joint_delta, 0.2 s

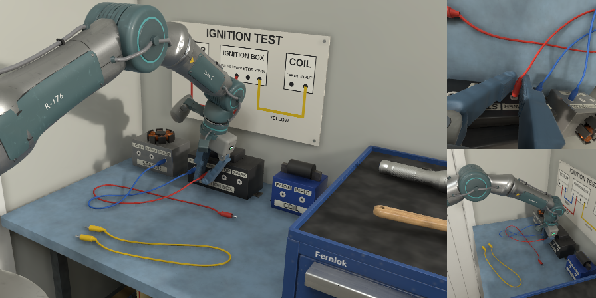R joints -7 65 56 18 59 -5, 749 161 842, -2 27 -96, -5 96 27, 11. Torso joints 182. Base. Camera -113 -529 1351, 76 54 -36, 59 -81 3

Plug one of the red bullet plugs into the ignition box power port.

R500511474498513504489 B500500500
